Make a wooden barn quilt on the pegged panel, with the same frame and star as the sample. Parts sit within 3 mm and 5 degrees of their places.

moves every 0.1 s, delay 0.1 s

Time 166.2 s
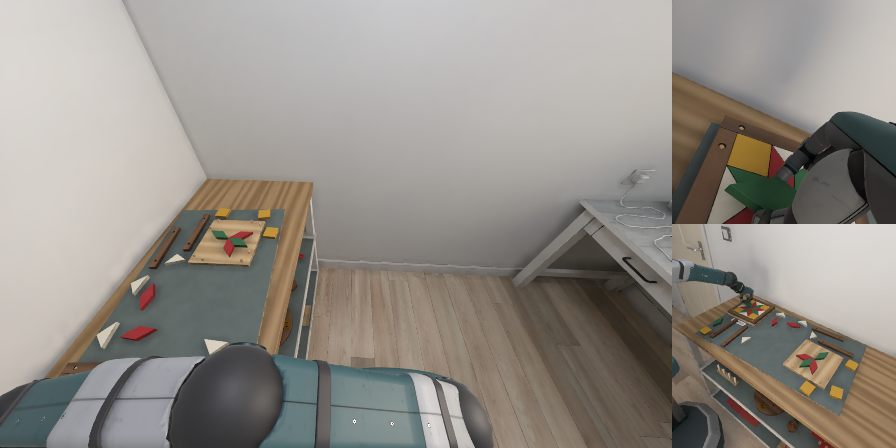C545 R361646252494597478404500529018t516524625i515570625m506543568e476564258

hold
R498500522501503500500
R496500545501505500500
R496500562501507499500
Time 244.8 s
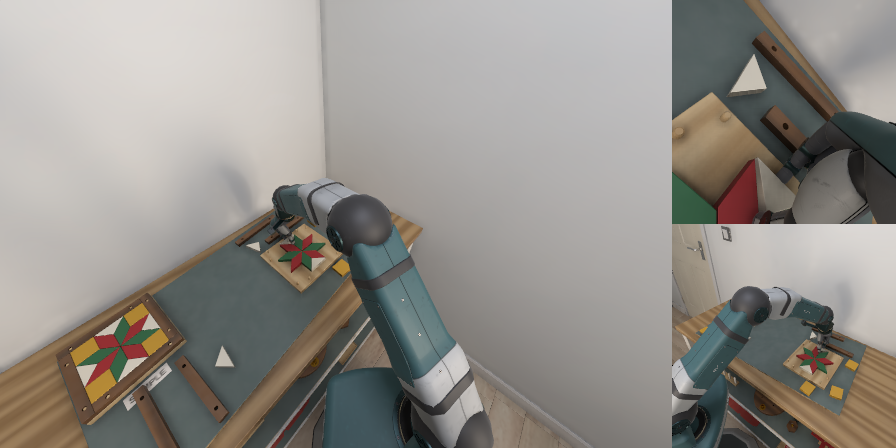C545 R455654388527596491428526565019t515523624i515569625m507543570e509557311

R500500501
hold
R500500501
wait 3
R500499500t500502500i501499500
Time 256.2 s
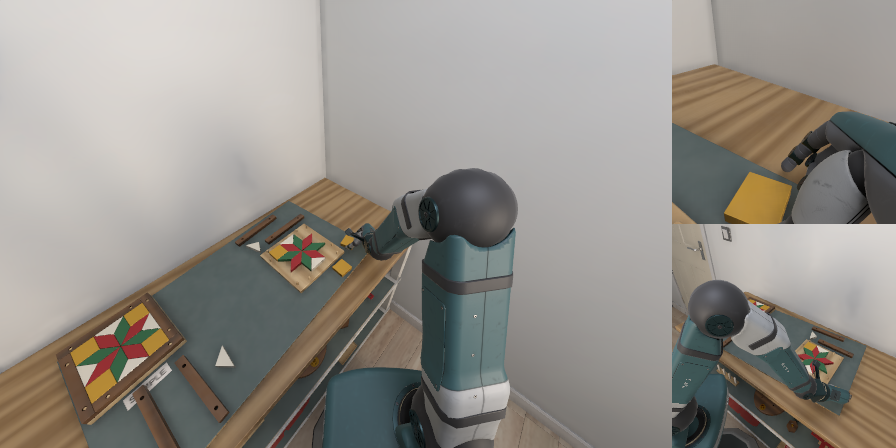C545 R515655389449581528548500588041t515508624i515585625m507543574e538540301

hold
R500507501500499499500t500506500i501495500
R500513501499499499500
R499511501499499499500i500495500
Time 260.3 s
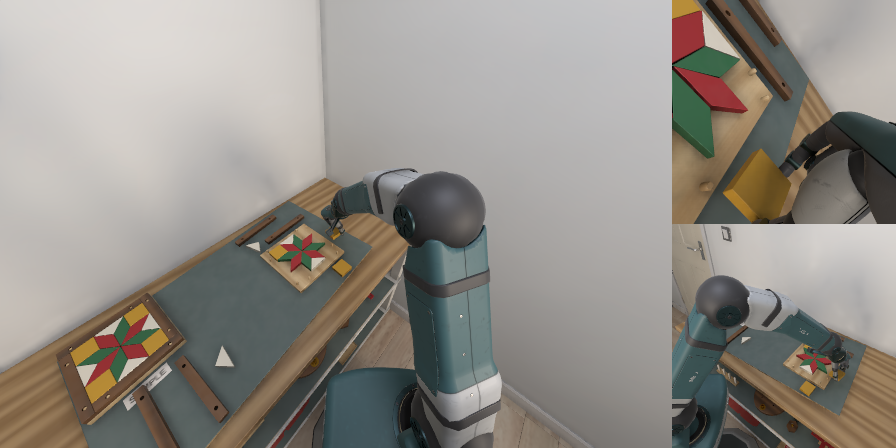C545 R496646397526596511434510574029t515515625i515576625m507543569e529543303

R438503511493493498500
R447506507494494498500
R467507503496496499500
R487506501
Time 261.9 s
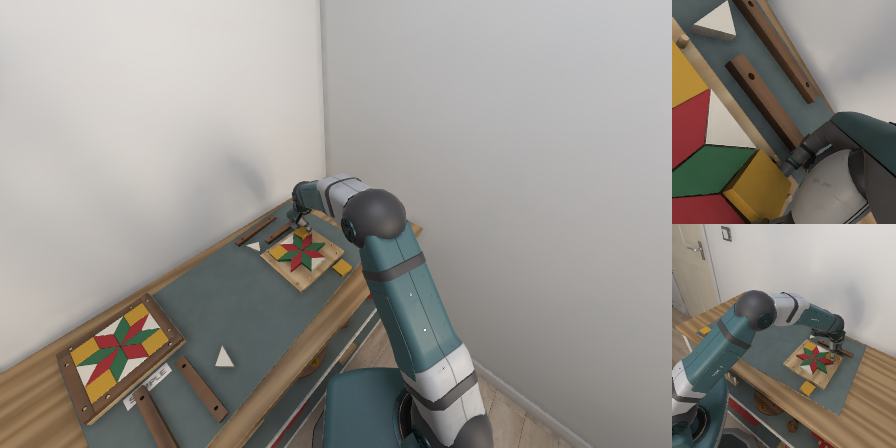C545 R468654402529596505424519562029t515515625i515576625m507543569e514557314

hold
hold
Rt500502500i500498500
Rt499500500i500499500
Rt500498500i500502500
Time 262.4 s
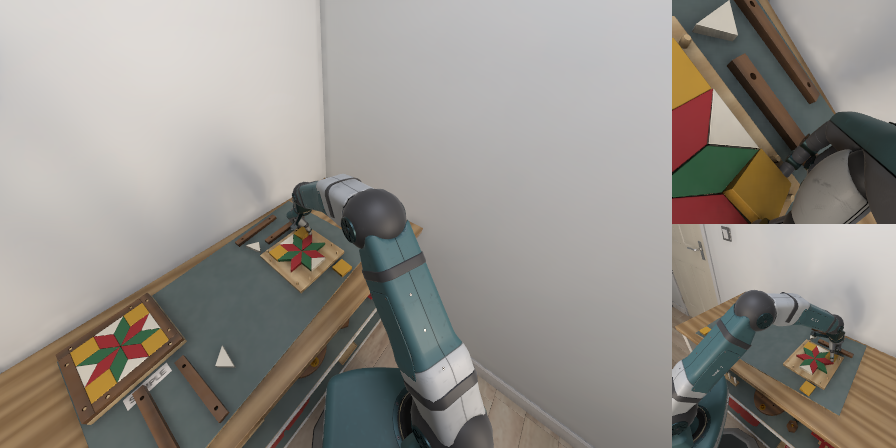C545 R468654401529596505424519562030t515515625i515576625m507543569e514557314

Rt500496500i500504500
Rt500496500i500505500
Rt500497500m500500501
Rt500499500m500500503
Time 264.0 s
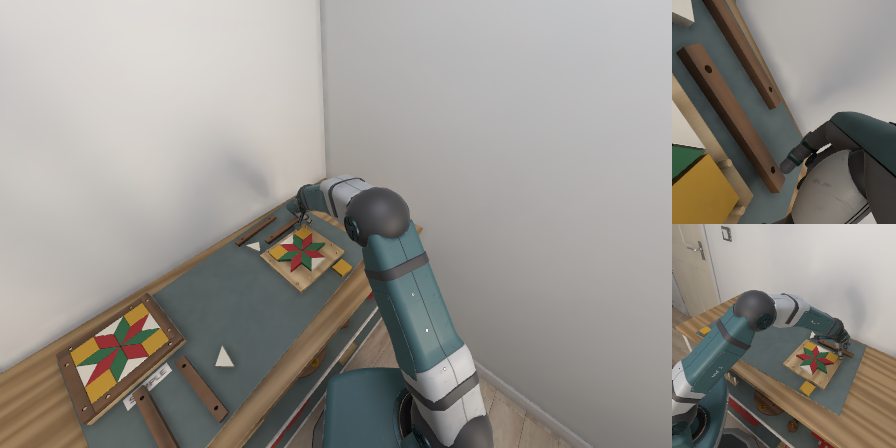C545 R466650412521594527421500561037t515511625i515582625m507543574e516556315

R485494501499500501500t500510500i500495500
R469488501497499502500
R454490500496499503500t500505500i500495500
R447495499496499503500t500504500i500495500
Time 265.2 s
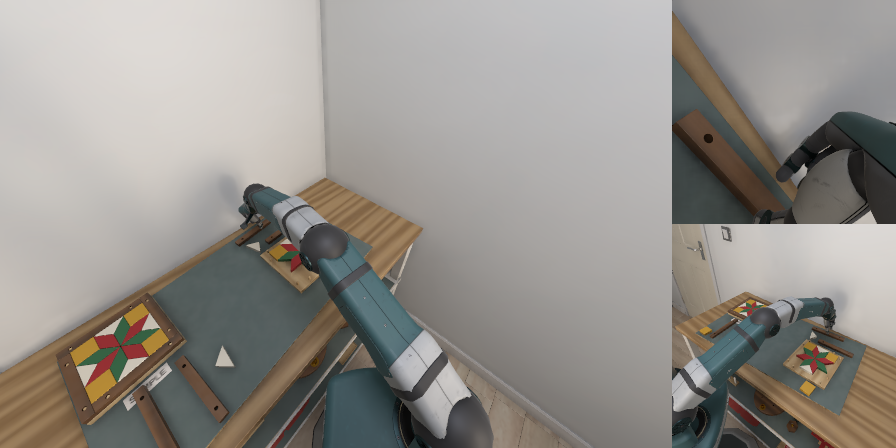C545 R419655408511598516419500558019t515523624i515571625m507543573e494583319

Rt500498500
hold
R500500500t500505500i500496500
R500506500
R501512500
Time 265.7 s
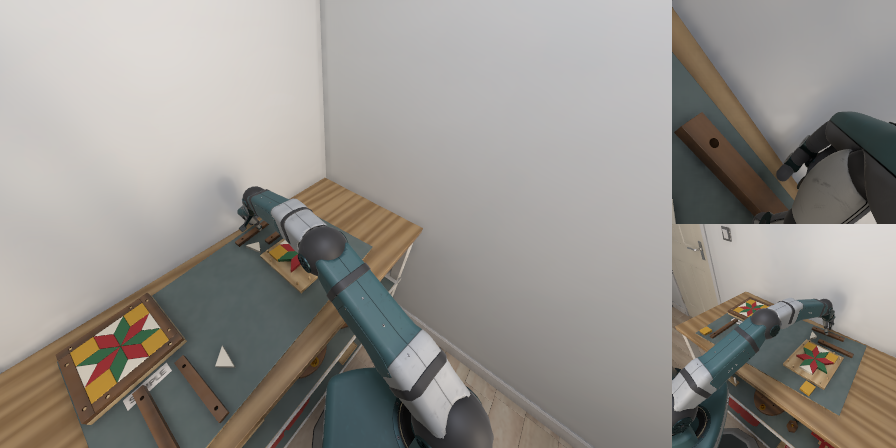C545 R418655408511598516419500558019t515523624i515571625m507543574e494584320

R501511500t500504500i500496500
Rt500504500i500496500
hold
Rt500504500i500496500
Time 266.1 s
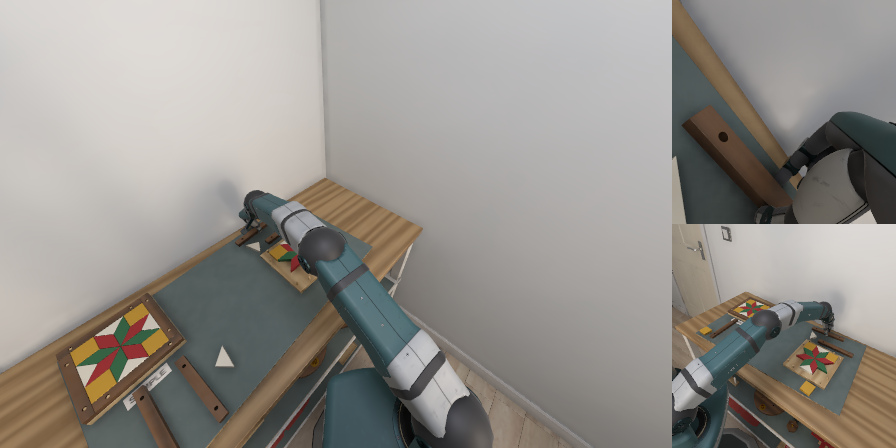C545 R418659408511598516419500558012t515528624i516567625m507543574e493584320

Rt500504500i500496500
Rt500501500i500499500
Rt500503499i500497499m500500498
R500498500m500500497
R500488500t500505499i500495499m500500497
R498477498m500500497
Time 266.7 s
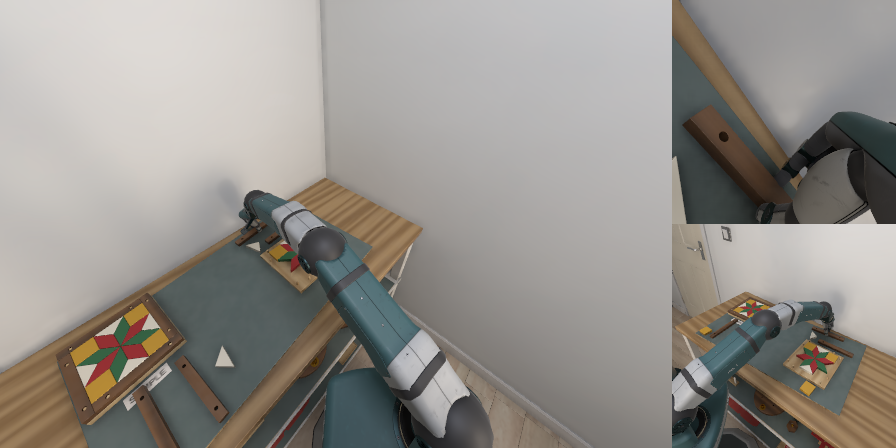C545 R418658407511598516419500558010t515530624i515565625m507543572e493584320

R489470488500497500500m500500497
R477471476499495499500
R466481463499492498500
R459491454499490498500
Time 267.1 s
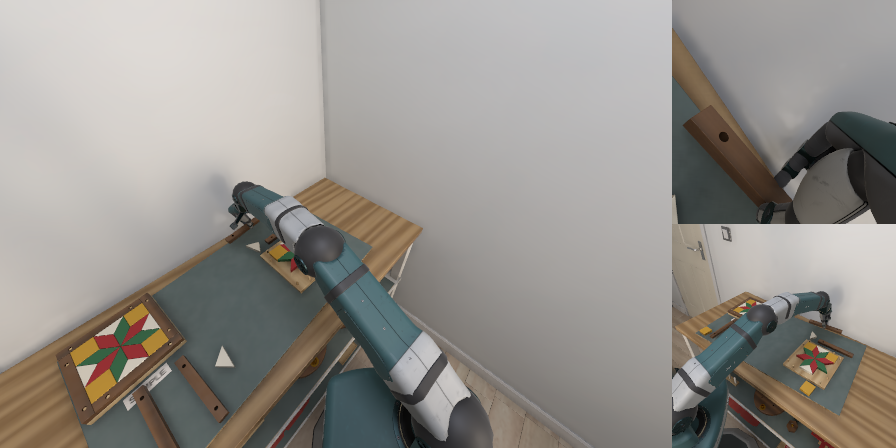C545 R410646399511598516415501553009t515530625i515565625m507543569e491580315

R457498447499489498500
R458499445499489499500
R460500443499489499500
R462500442499489498500
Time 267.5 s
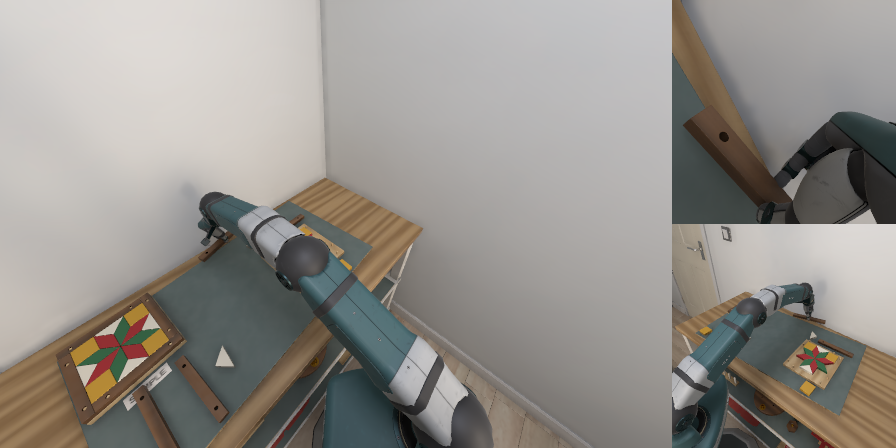C545 R395646380511598517409503541009t515530625i515565625m507543569e486578309

R464500440499489498500
R466499439499489498500
R469499437499489498500
R471500436499489498500
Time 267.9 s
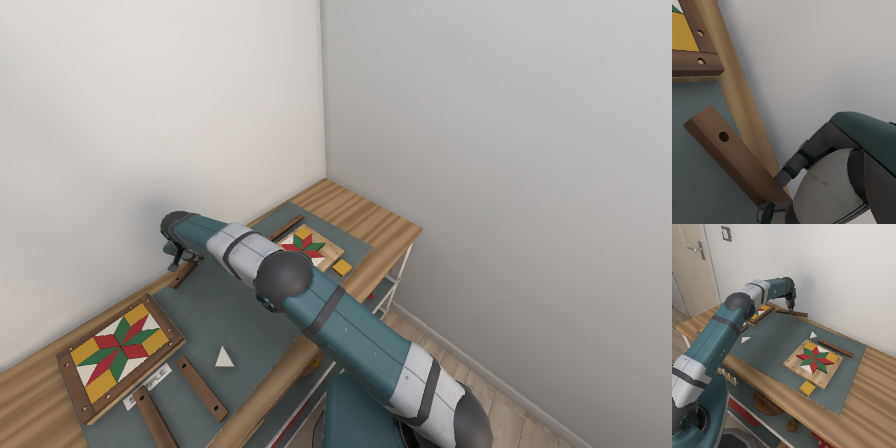C545 R381646355511598517404507525009t515530625i515565625m507543569e480577299

R473500435499489499500
R476500435500489499500
R480499439500490498500
R484500447499491498500
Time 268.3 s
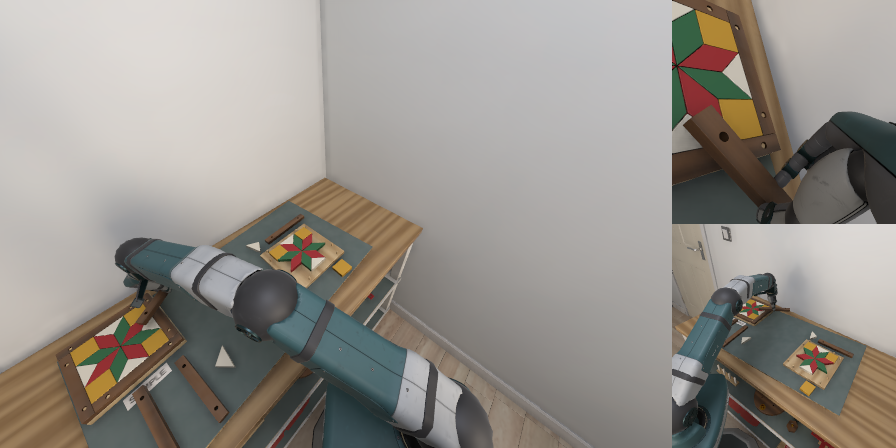C545 R370646326511598519401509508009t515530625i515565625m507543569e474575286

R491500467
R496500487500498500500
hold
hold
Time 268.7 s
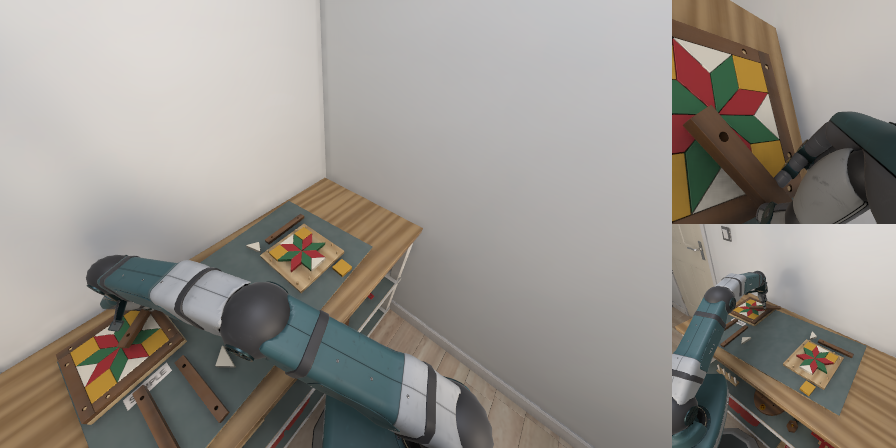C545 R367646318511598519401510503009t515530625i515565625m507543569e473575283

hold
B498500495
B491500482
R501499501 B482501462
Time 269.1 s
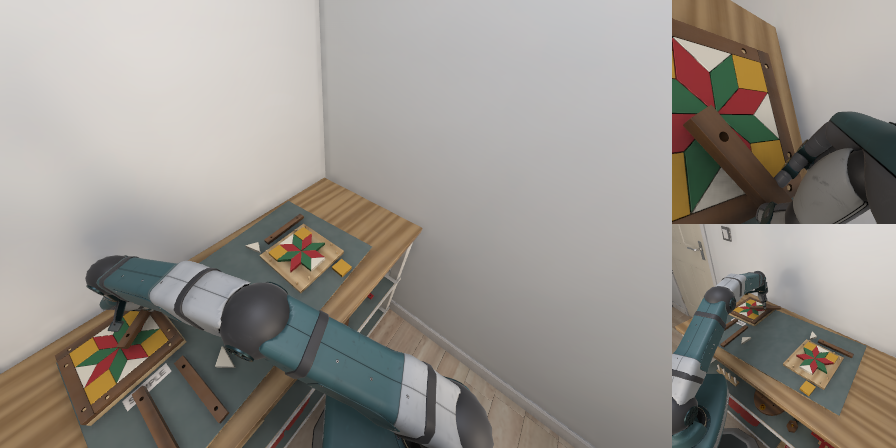C545 R367646318511598519401510503009t515530625i515565625m507543569e473575283

B474501446
R502499501 B470502438
B470502440
B475501449
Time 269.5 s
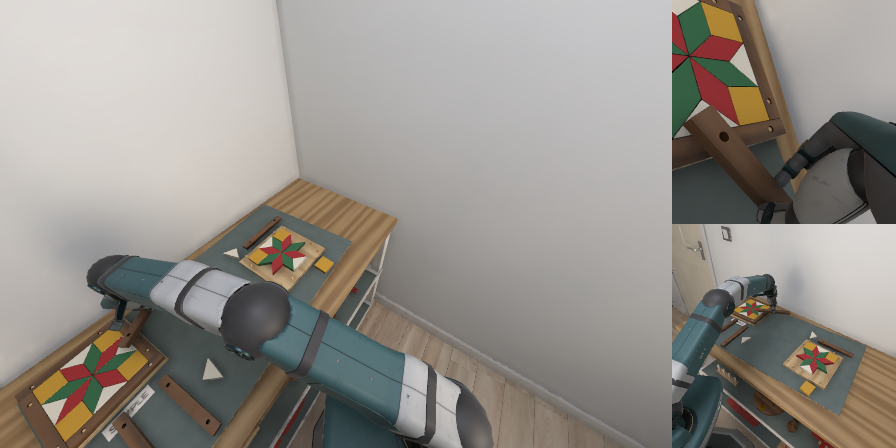C545 R368646319511597519401510503009t515530625i515565625m507543569e473574283

B484501467
R499500500 B493500484
R499500500 B498500488
B499500479
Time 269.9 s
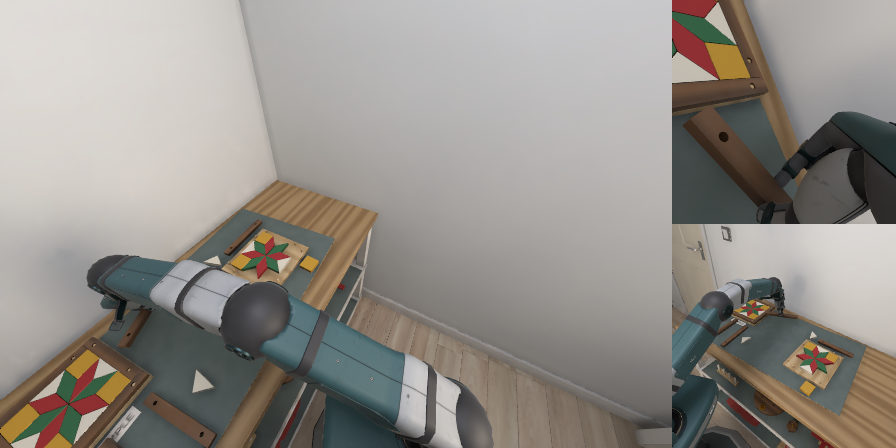C545 R367646318511598519401510503009t515530625i515565625m507543569e473575283

B497500460
R501500502 B495500445
B493501435
R501500500 B493501429
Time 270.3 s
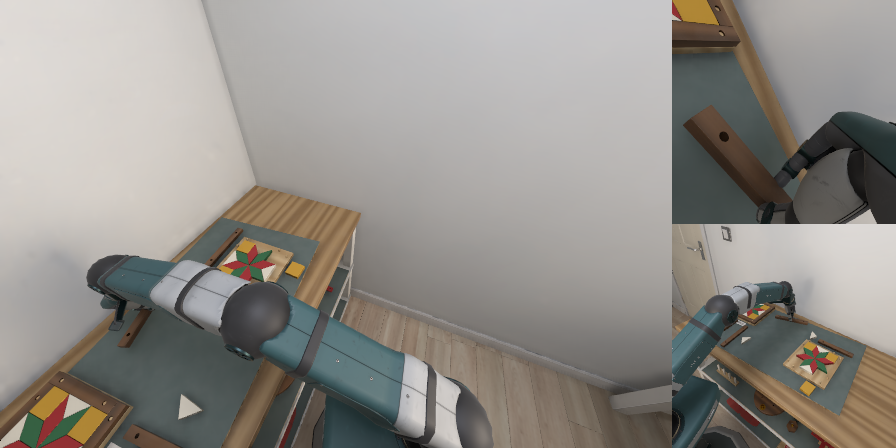C545 R368646319511598519401510503009t515530625i515565625m507543569e473575283

R501499500 B493501427
B493501429
B494501435
B495500445
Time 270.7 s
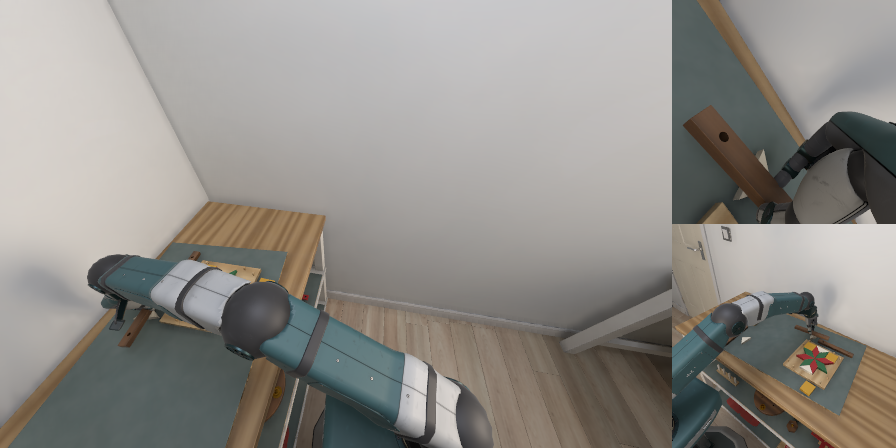C545 R368646319511598519401510503009t515530625i515565625m507543569e472575281

B496500459
R500500499 B497500475
hold
R499500498
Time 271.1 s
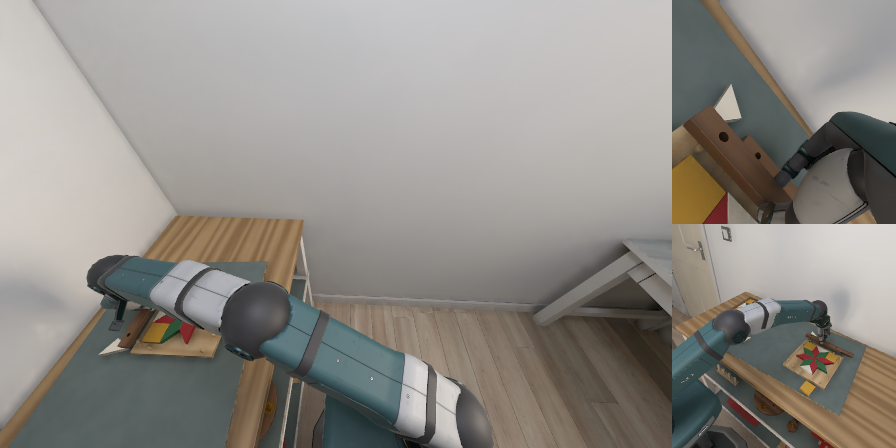C545 R367646318511598519401510503009t515530625i515565625m507543569e473575283

hold
hold
R501499501t499505499i501495499
hold
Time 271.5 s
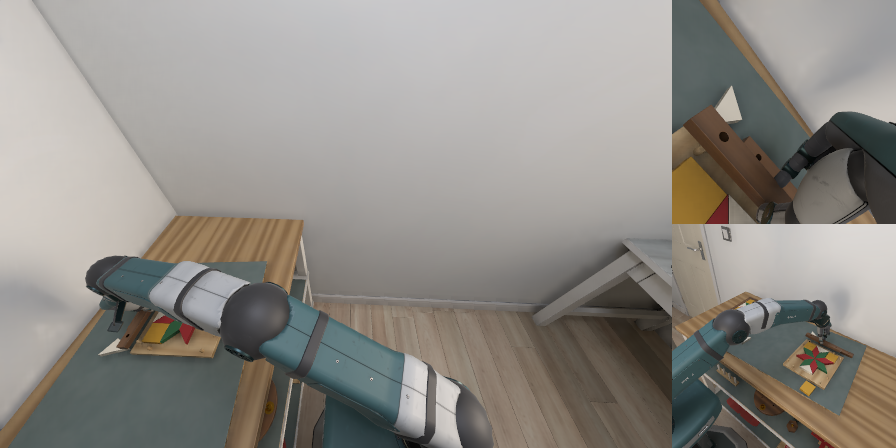C545 R367646318511598519401510503009t515530625i515565625m507543569e473575283

hold
R499506500
R499512499
R499511499
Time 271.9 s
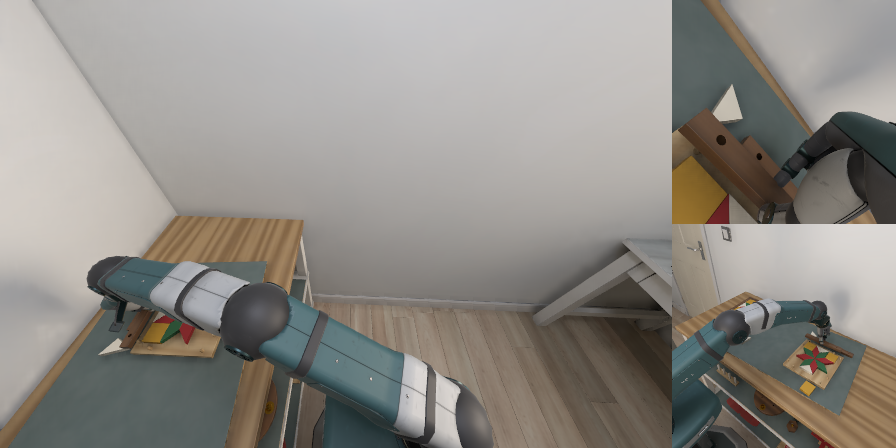C545 R367648318511598519401510503009t514530625i515565626m507543568e473575283

hold
hold
hold
R500502500499501500500
R500505501498503500500
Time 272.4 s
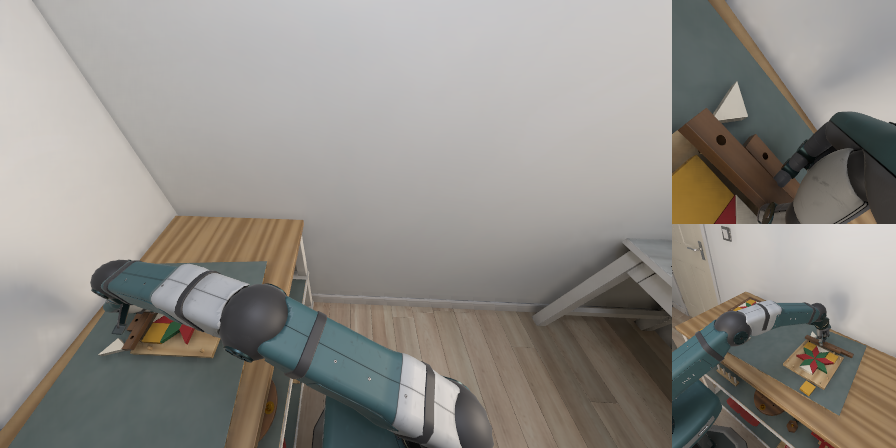C545 R367650318511598519401510503009t514530625i515565626m507543568e472576283

hold
hold
hold
R500500499
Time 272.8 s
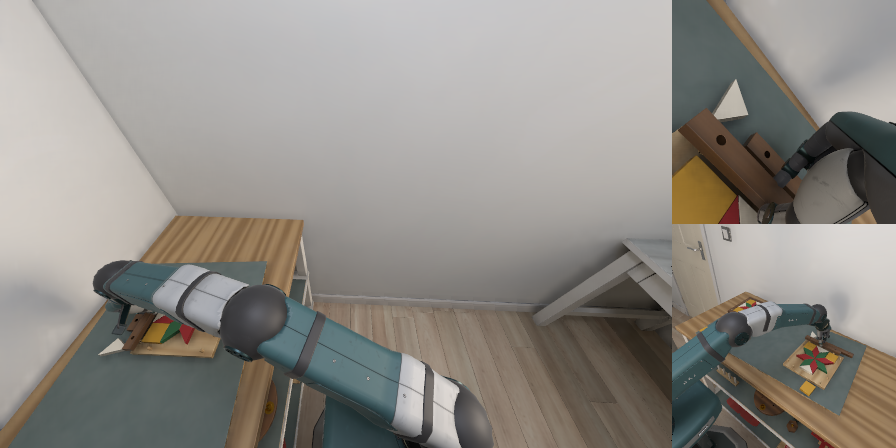C545 R367651318511598517401510506009t514530625i515565626m507543568e472577283

R500500499499501500500t501505499
hold
hold
hold
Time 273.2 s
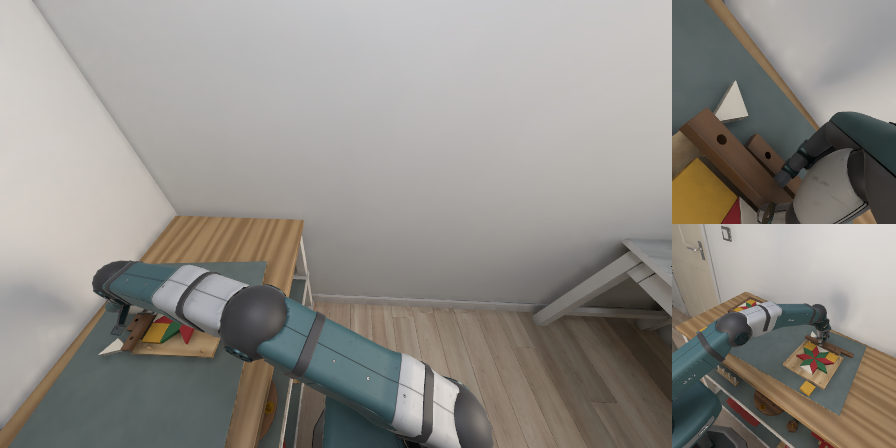C545 R367651318512598516401511507009t514530625i515565626m507543568e472577283

R500501500
R500503501
R500504501
R501503500
R501502500
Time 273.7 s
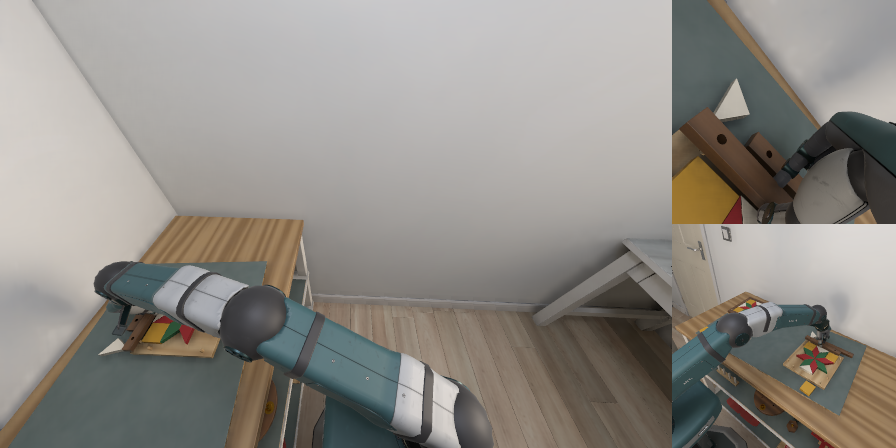C545 R367652318512598516401511507009t514530625i515565626m507543568e472578283

R501502500
hold
hold
hold
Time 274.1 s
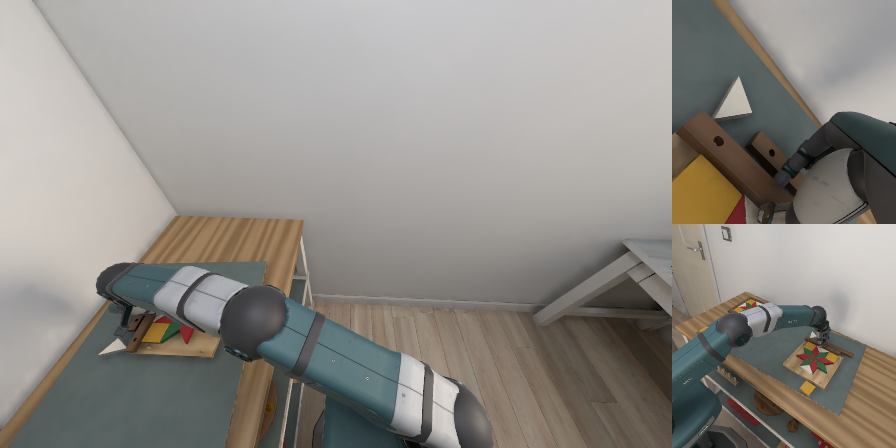C545 R367653318512598516401511507009t514530625i515565626m507543568e472578283

R501500500499501500500t502505499
R501500500499502500500
hold
hold
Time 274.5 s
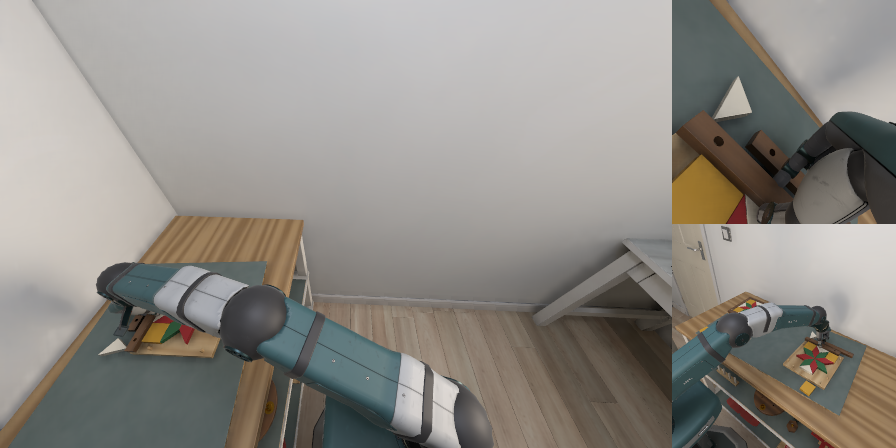C545 R367653318512598515401511508009t515530625i515565626m507543568e472578283

hold
Rt501502499i500498499
Rt500501500i500500501
R500499500t500498500i500502500
Rt500496500i500504500
Rt500489500i500510499m500500502
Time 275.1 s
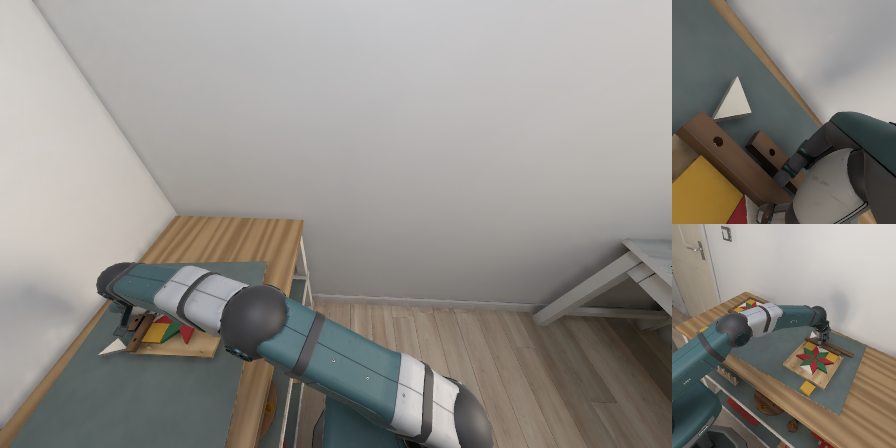C545 R367653318512598515401511508011t515529625i515566626m507543568e472578283

Rt500479500i500520500
Rt501482500i500517500m500500504
Ri500510500m500500504
Rt500496500
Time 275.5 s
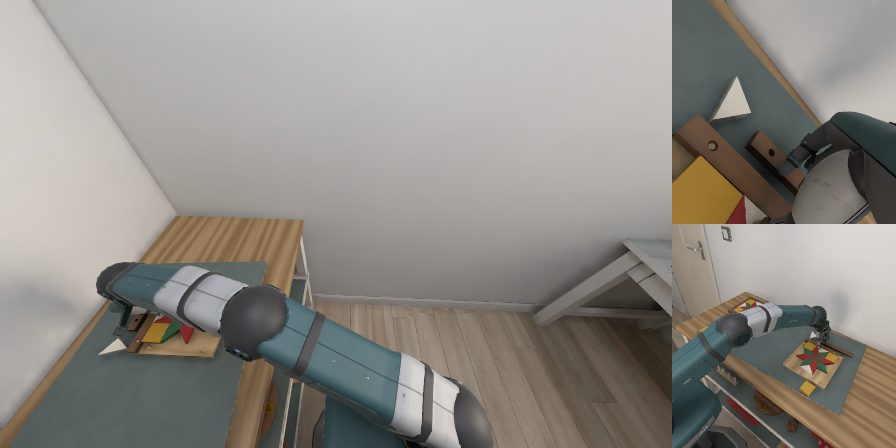C545 R367653318512598515401511508036t515512625i515583626m507543571e472578283

hold
R501497500
R501493500
R500488500
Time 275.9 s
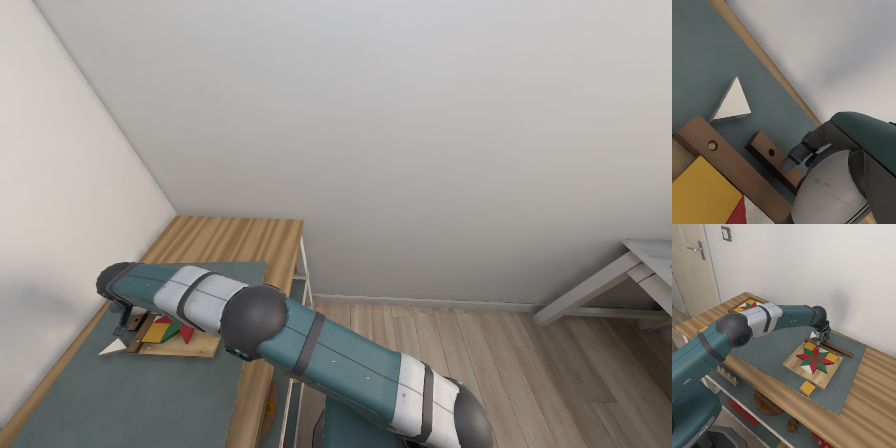C545 R367653318512598515401511508042t515508625i515585626m507543574e472578283

R500483500
R500483500
hold
hold
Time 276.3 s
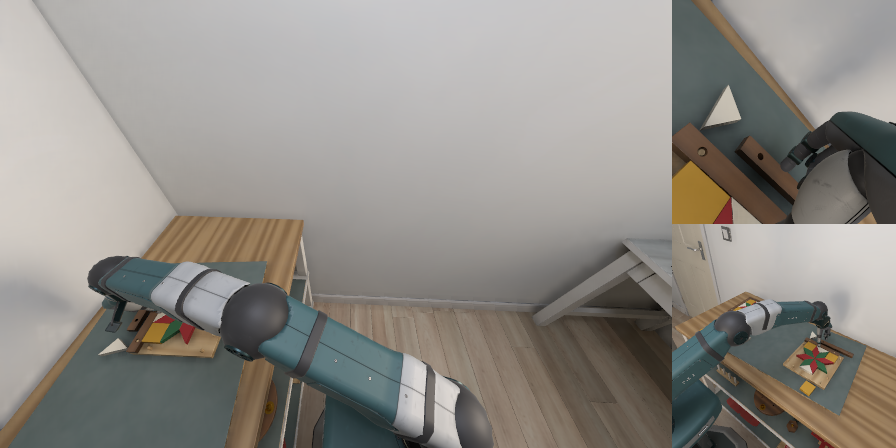C545 R367647318512598515401511508042t515508625i515585626m507543574e473576283

hold
hold
B498500500
B492500500
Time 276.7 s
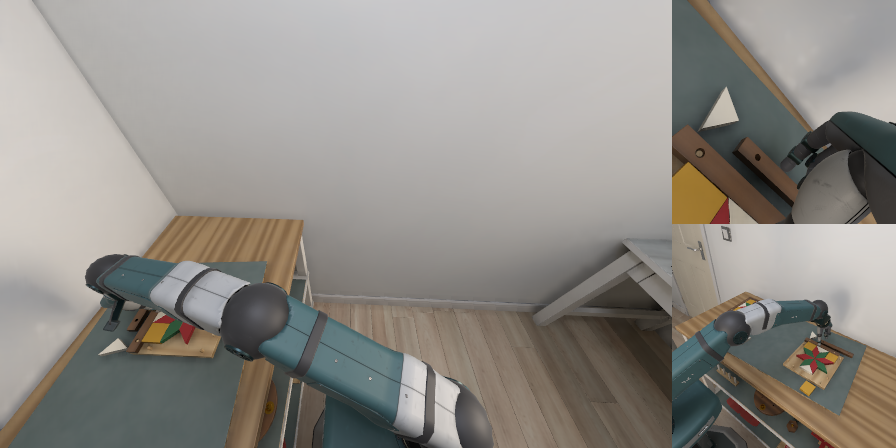C545 R367646318512598515401511508042t515508625i515585626m507543574e473576283

B483500500
B474500500
B465500500
B457500500
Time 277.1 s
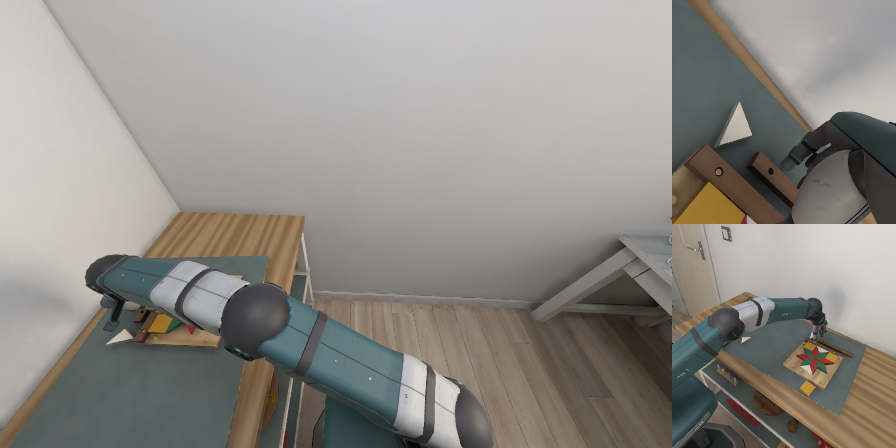C545 R367646318512598515401511508042t515508625i515585626m507543574e473576283

B449500500
B443500500
B438500500
B434500500
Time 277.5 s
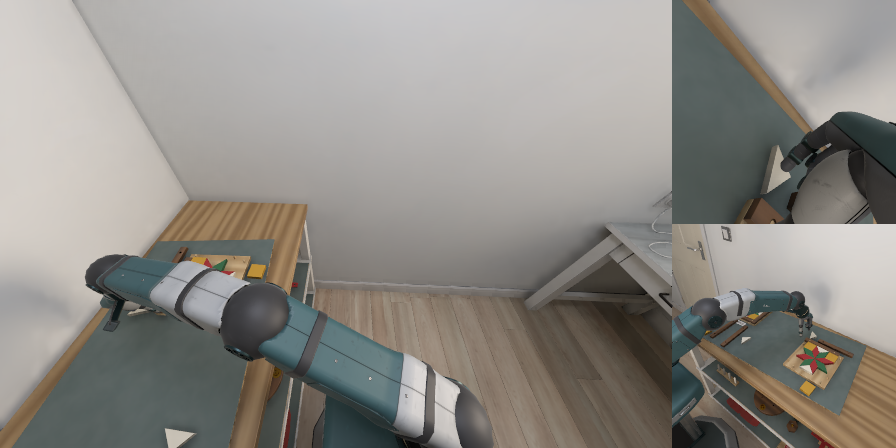C545 R367646318512598515401511508042t515508625i515585626m507543574e473576283

B430500500
B427500500
B426500500
B426500501
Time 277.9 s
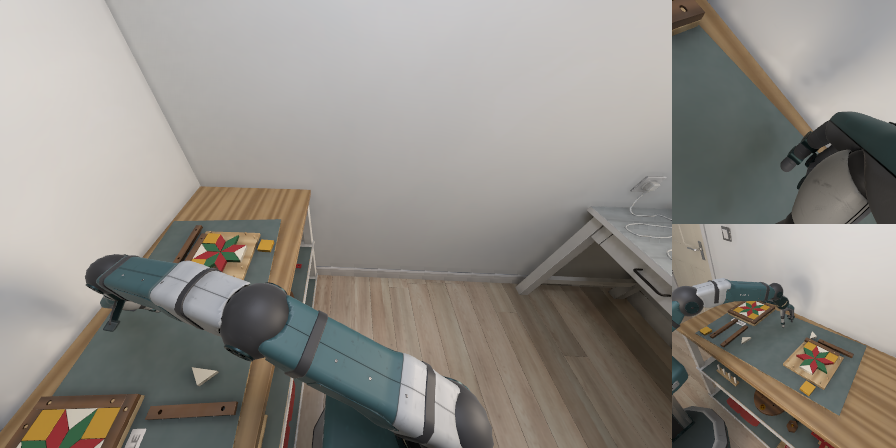C545 R367646318512598515401511508042t515508625i515585626m507543574e473576283

B428500501
B430500501
B434500500
B439500500
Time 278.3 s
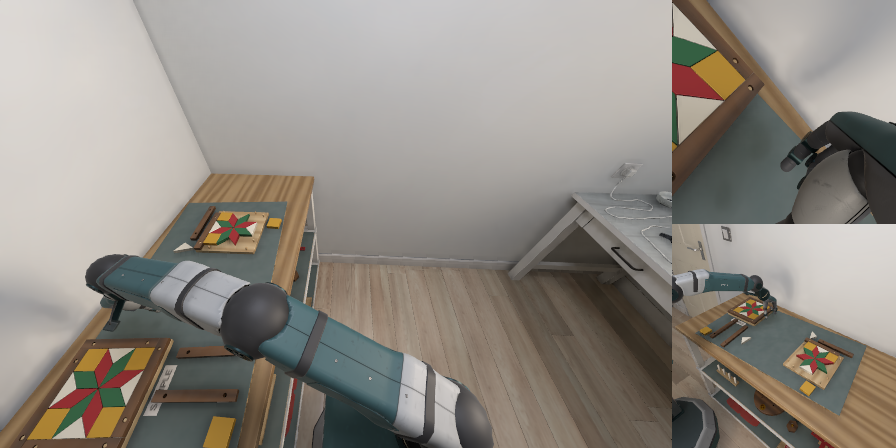C545 R367646318512598515401511508042t515508625i515585626m507543574e473576287

B445500500
B451500501
B459500501
B467500500
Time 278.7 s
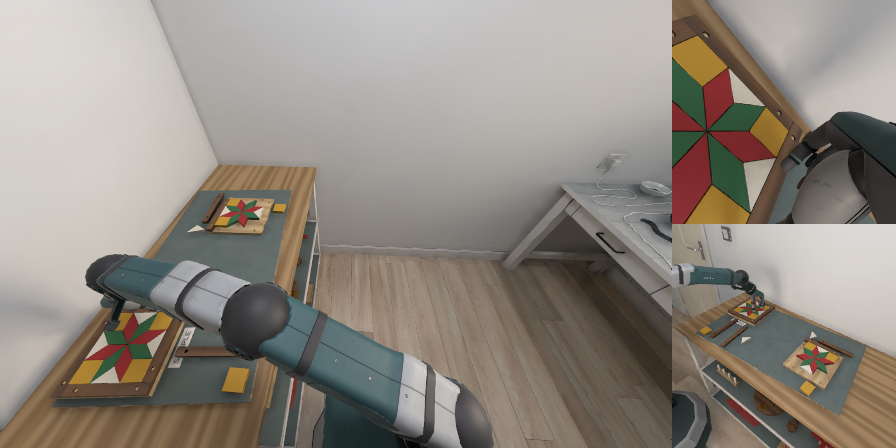C545 R367646318512598515401511508042t515508625i515585626m507543574e473576286

B475500500
B484500500
hold
hold
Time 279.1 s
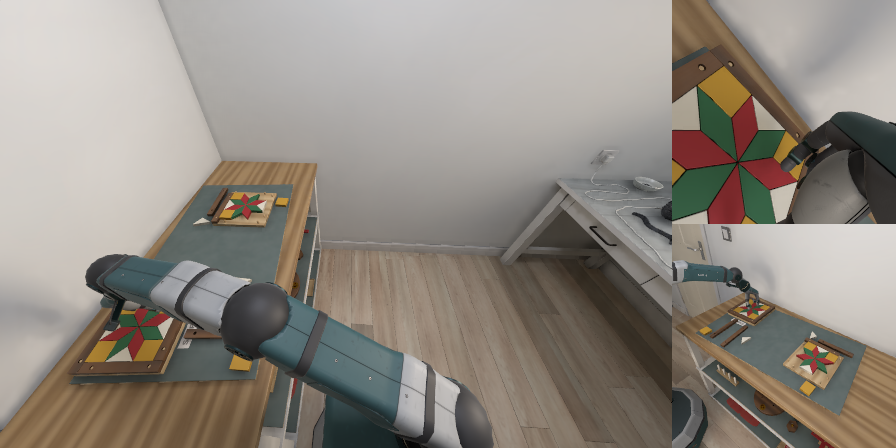C545 R367646318512598515401511508042t515508625i515585626m507543574e473576284

hold
hold
hold
R521500492500500501500
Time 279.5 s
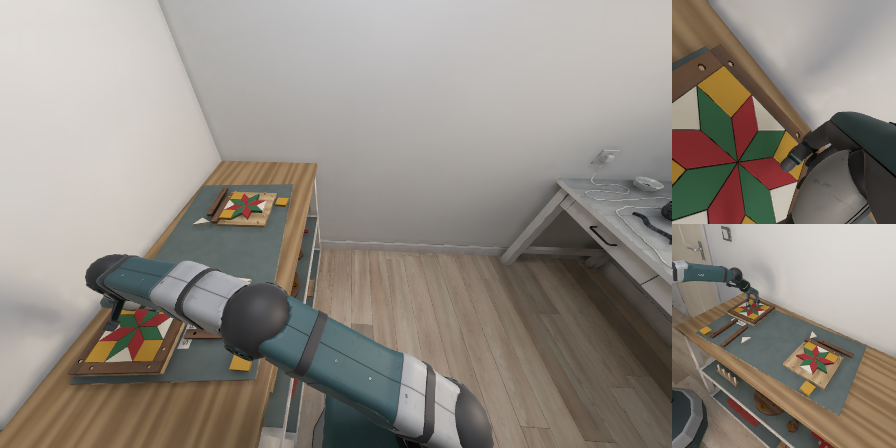C545 R367646318512598515401511508042t515508625i515585626m507543574e473576283

R543499483501500502500
R560497476501499503500
R564499474501499502500
R566502474500500501500
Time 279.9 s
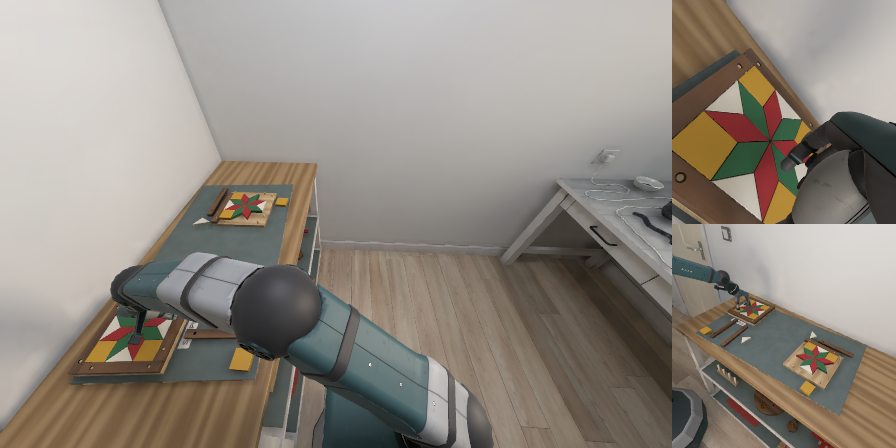C545 R384646311508598517401507508042t515508625i515585626m507543574e483558279

R567500474500500502500
R567500474500499502500
R567501474501499501500
R567503475500499501500
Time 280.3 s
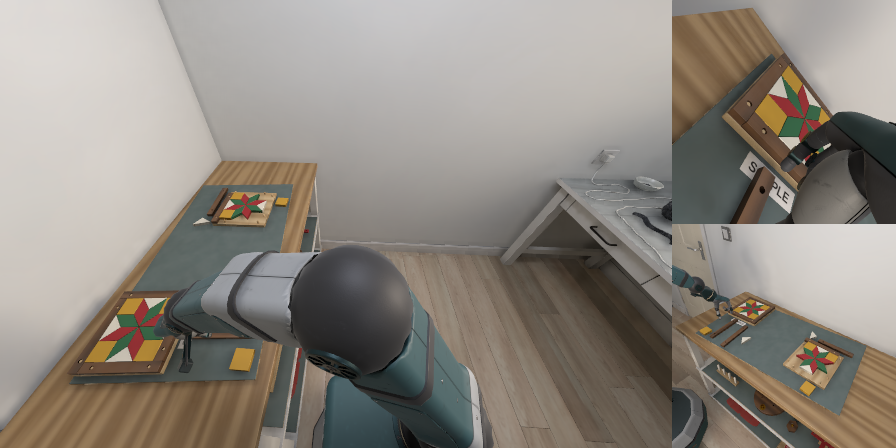C545 R415646299503598518400502507042t515508625i515585626m507543574e508538270

R565506476500500501500
R553519481500500501500
R538530486
R520524493
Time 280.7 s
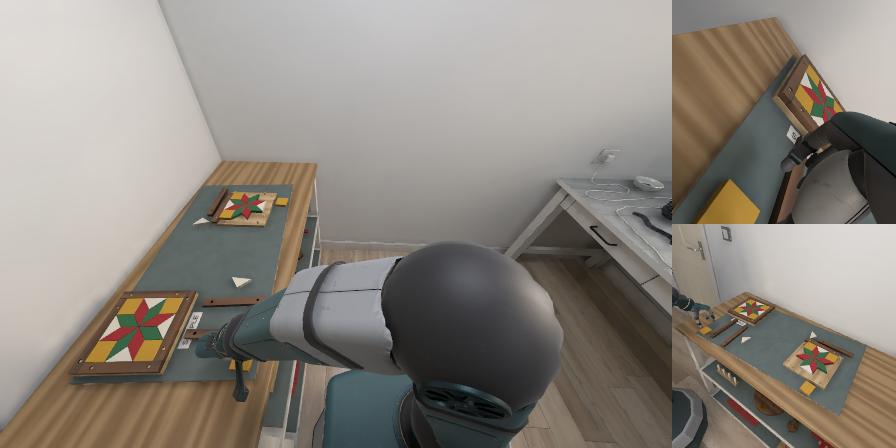C545 R435651292501598519400499506042t515508625i515585626m507543574e519533267

R507510497
R501501499500500500500
R500500500
hold
hold
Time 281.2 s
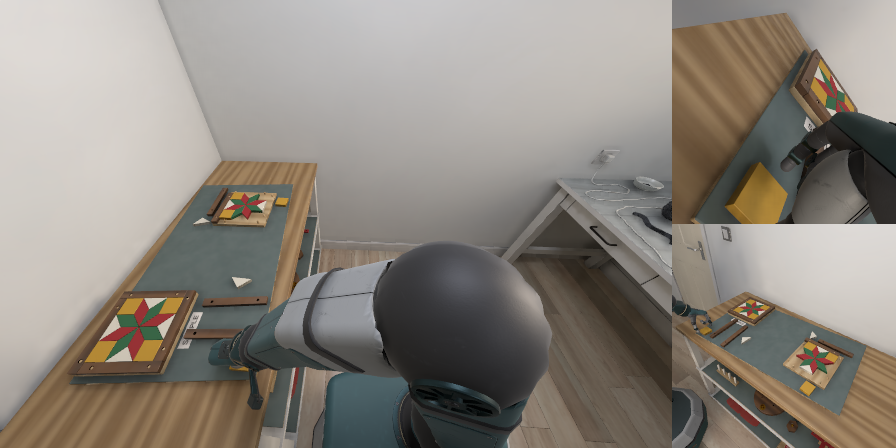C545 R439655291501598519400500506042t515508625i515585626m507543574e519533267

R500503500t500502500i500496500
R499507501
R500509501t500503500i500496500
R500508500i500496500
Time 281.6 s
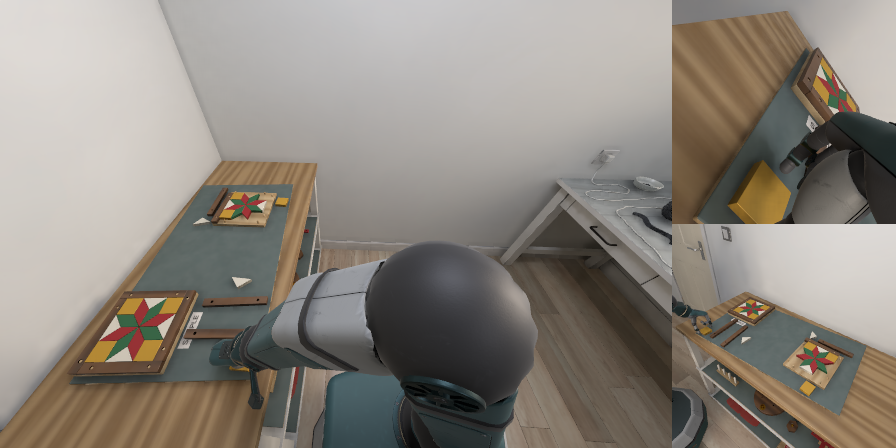C545 R439657291501598519400500506039t515509625i515582626m507543574e518533267

R500505500i500495500
R500502500t500503500i500495500
Ri500495500
Ri500494500
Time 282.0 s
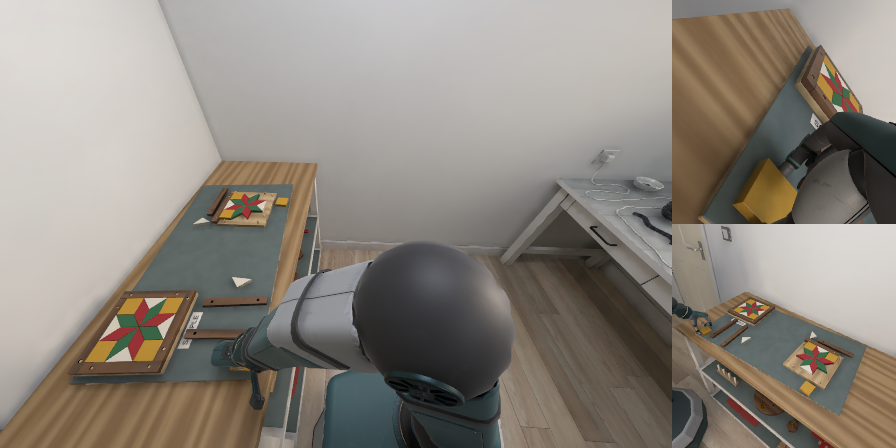C545 R439659291501598519400500506033t515512625i515576626m507543574e516534268

Rt501503500i500494500
Rt501501499i500498499
Rt500504499i500496499m500500499
R500498500m500500497
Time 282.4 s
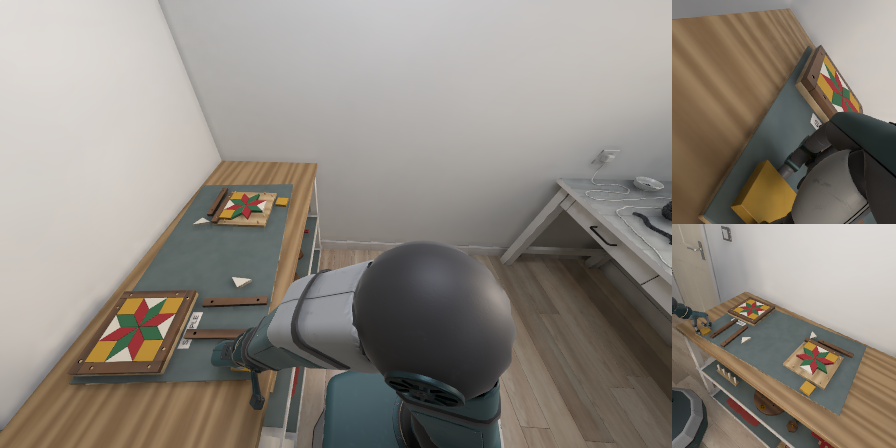C545 R439659291501598519400500506031t515512624i515574625m507543574e516534268

R500489500t499505500
R498479500t500505500m500500497
R487471502501500503500
R472471505502499506500i501495500m500500498
